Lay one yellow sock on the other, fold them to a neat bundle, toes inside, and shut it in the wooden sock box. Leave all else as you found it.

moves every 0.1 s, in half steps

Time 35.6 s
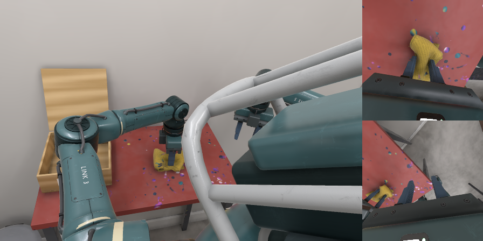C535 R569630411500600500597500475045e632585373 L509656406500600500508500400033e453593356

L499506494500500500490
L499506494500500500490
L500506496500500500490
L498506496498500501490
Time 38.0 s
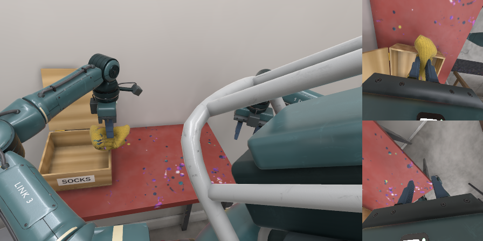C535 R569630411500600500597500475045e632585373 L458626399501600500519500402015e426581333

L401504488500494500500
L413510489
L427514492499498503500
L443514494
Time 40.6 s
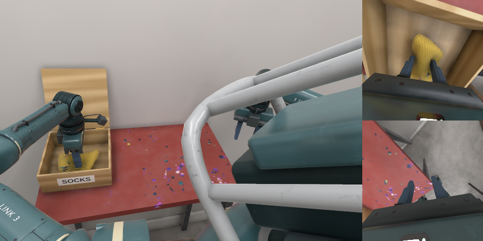C535 R569630411500600500597500475045e632585373 L435653397500600500522500402046e418593323

L500504500500500500534
hold
L501490497
L501474497
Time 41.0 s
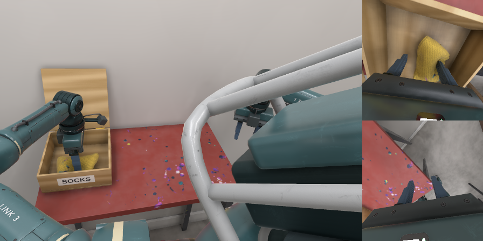C535 R569630411500600500597500475045e632585373 L435652397500600500522500402075e418593323

L500460496
L502456490
L508468473
L512488456
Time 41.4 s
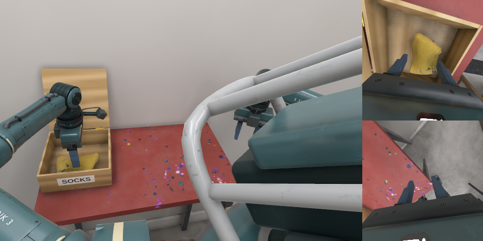C535 R569630411500600500597500475045e632585373 L436644392500600500522500403075e416591320

L510498457
L507500466
L505500472
L506500473e492492477
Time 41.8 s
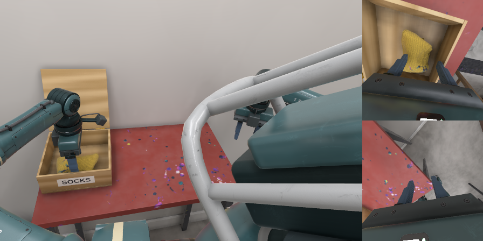C535 R569630411500600500597500475045e632585373 L437644385500600501522501403074e413591313

L507500471e493492479
L506500473497500499500e493504483
L504500483e497504493
hold
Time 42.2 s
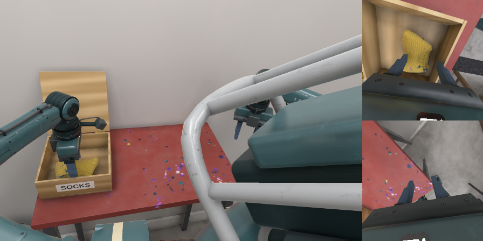C535 R569630411500600500597500475045e632585373 L438644381500600501522501403075e412591310

hold
hold
hold
hold
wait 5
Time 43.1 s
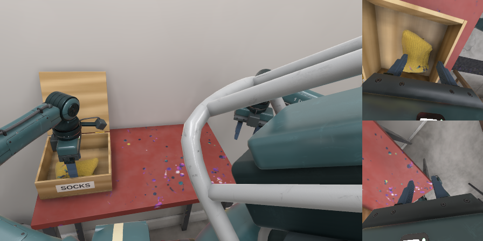C535 R569630411500600500597500475045e632585373 L438644381500600500522500403075e412591310

L499480507
L496458517
L494436522504500500500
L491420524510500502500
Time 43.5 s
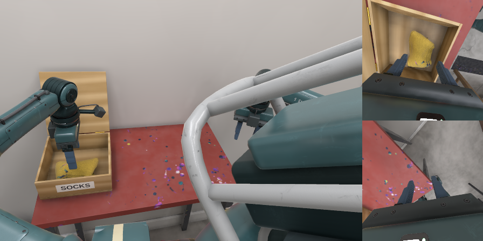C535 R569630411500600500597500475045e632585373 L438636384500600501522501403075e413589312

L488404527519500505500
L487392532527500506500e504464494
L483392536527500506500
L479398544527500506500
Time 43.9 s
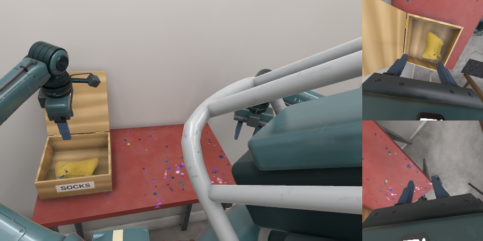C535 R569630411500600500597500475045e632585373 L434610392495598521522521405075e414582312

L473412555524500505500
L469426565522500506500
L465446571518500506500
L463458577515500504500
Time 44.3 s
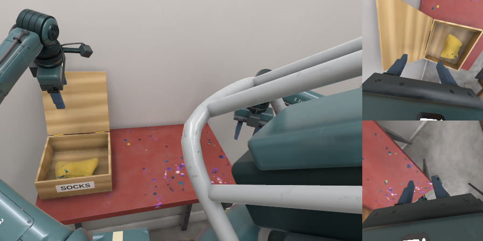C535 R569630411500600500597500475045e632585373 L428596404492594534521535409075e418577318

L465470571512500502500
L472480562510500502500e530480539
L477488547
L484492533505498502500
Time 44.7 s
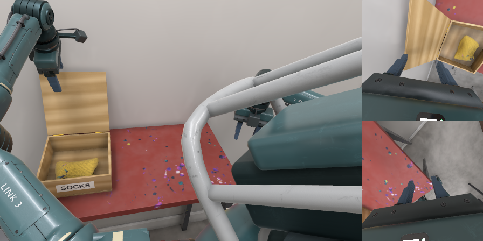C535 R569630411500600500597500475045e632585373 L421591419491591540520541411075e425573328

L491498519
hold
hold
hold
L497506512500500500469
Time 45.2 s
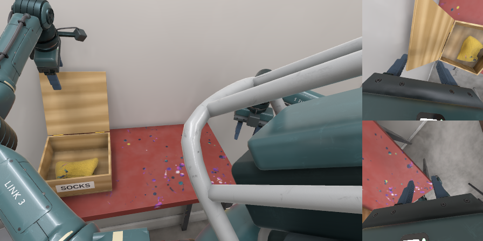C535 R569630411500600500597500475045e632585373 L421590420491591541520542412075e427572329

L493510525
L492512532
L491514530
L492520527
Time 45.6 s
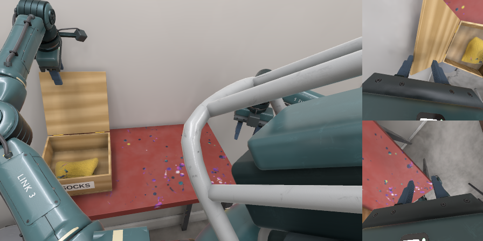C535 R569630411500600500597500475045e632585373 L419593427491591541520542412044e431573335

L494524522
L497526514
L499524503
L505508476
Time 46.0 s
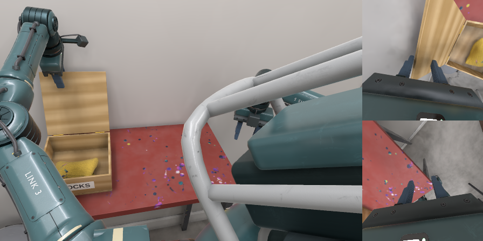C535 R569630411500600500597500475045e632585373 L418598430491591541520542412045e432575337

L510492452
L514488435500500500500
L517490428503500501500e448504424
L518496416507500501500
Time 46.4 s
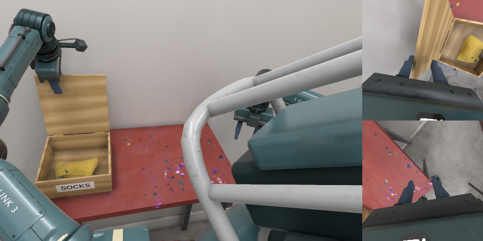C535 R569630411500600500597500475045e632585373 L421596417490590543520544412044e421576324

L522504404507500501500
L523514401507500501500
L522524404509500501500
L521540411512500502500
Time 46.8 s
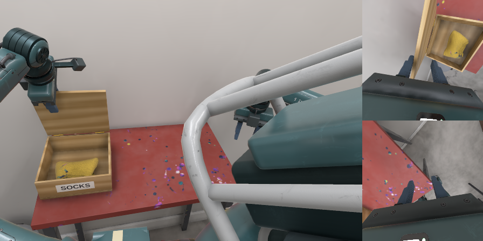C535 R569630411500600500597500475045e632585373 L426599395488586549519550416044e411583303

L519554418512500503500
L516566426512500503500
L516574435512500502500
L513576444509500501500
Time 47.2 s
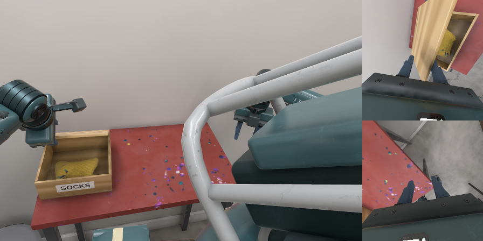C535 R569630411500600500597500475045e632585373 L430613379487581558518559422044e408594281

L509574455507500501500
L507564466507500501500
L507556475505500502500
L504546483e509514470
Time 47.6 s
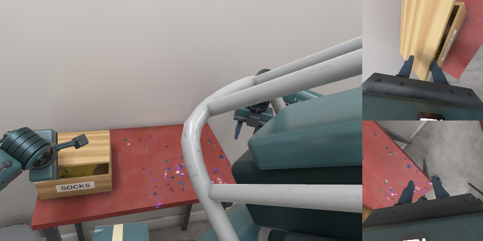C535 R569630411500600500597500475045e632585373 L432626371486577562518564425044e410598268

L502536488
L499526494
L500520496500500500500
L501514497
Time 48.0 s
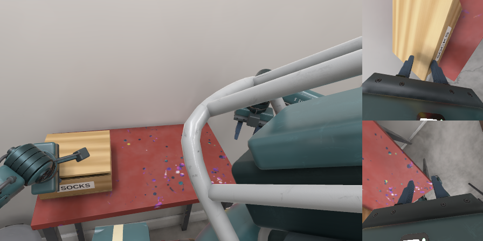C535 R569630411500600500597500475045e632585373 L432634369486577562517564425044e411600265

L500510500
L500508500
L500508500
L500506500
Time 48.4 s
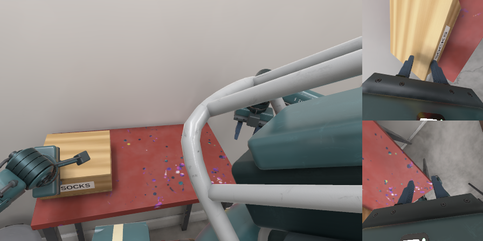C535 R569630411500600500597500475045e632585373 L432636369486577562517564425045e411600265

L500504500
L499502498
L501502497
L501502497
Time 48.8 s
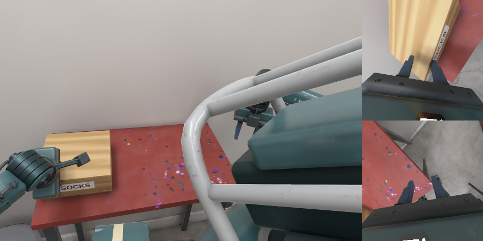C535 R569630411500600500597500475045e632585373 L432637368486577562517564425044e411600264

L501502497
L500502496
L500504496
hold
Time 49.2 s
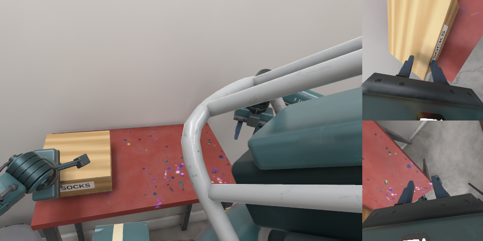C535 R569630411500600500597500475045e632585373 L432638367486577563517564425044e411600263

L501502497
L501502497
L501504497
L501504497
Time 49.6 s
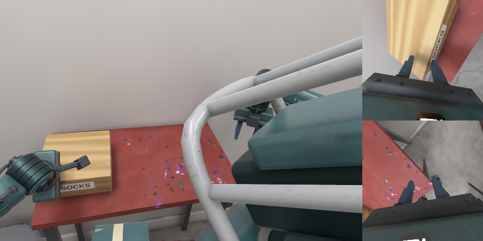C535 R569630411500600500597500475045e632585373 L432638367486577563517564425044e411600263

L501502497
hold
hold
L503492486498500501500
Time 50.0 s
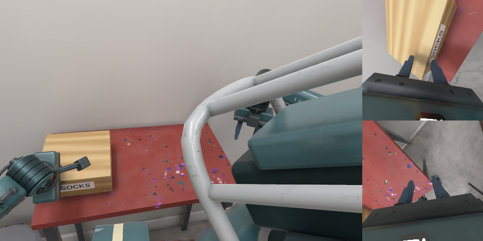C535 R569630411500600500597500475045e632585373 L433639367486577563517564425044e411600262

L503482472496500500500
L500462474488500497500
L493440483480500493500
L488428488473500492500
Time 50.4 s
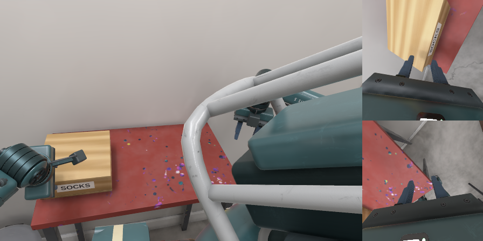C535 R569630411500600500597500475045e632585373 L432630361487582555519557420044e411600262

L484422487471502493500
L483428490471502493500
L483438492475500493500
L487452495481500495500
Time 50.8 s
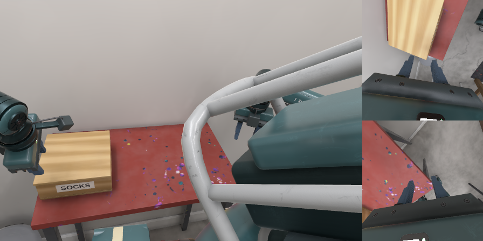C535 R569630411500600500597500475045e632585373 L428615359492593537521538410044e409596274

L489466496486500497500
L495482498493500499500
hold
hold
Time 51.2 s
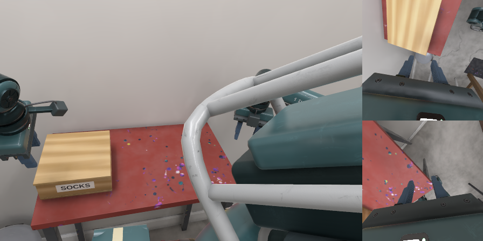C535 R569630411500600500597500475045e632585373 L427610358493595530521531407044e408594279

hold
hold
hold
hold
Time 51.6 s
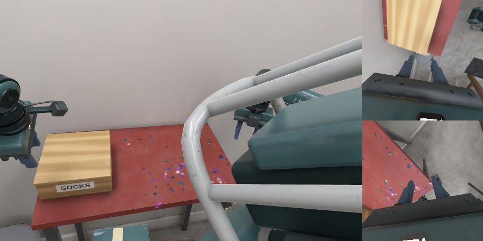C535 R569630411500600500597500475045e632585373 L427610358493595530521531407044e408594279

hold
hold
hold
hold
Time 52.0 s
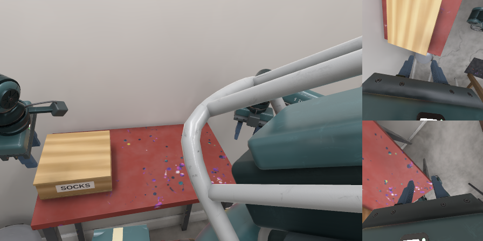C535 R569630411500600500597500475045e632585373 L427610358493595530521531407044e408594279

done
